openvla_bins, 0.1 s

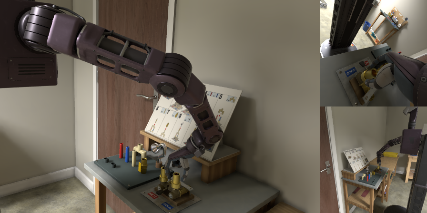R 55 236 885, -5 97 23, -90 -14 42, 32, tips 13 17 104, 20 62 105, 6 62 105, -8 34 55, -18 32 50. Base. Camera 513, 6 -97 -23

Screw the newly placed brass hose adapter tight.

128 128 128 128 128 128 76 128 130 128 128 126 128 128 126 128 128 128 128 128 128 128 128 128 128
